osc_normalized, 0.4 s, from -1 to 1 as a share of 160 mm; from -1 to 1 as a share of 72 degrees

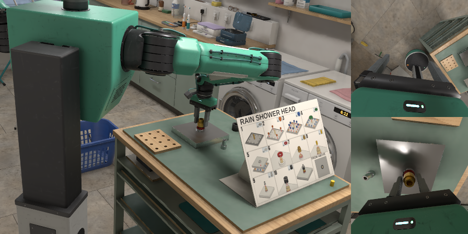R 573 -311 80, 0 0 -100, 43 90 0, 40. L 610 294 406, 0 0 -100, 0 -100 0, 110. Base. Camera -1070 -595 837, 89 22 -41, 27 -96 7

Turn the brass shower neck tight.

[0.000, 0.001, -0.004, 0.000, 0.002, 0.077, 0.54, 0.000, 0.000, 0.000, 0.000, 0.000, 0.000, -1.00, 0.000, 0.000, 0.000]
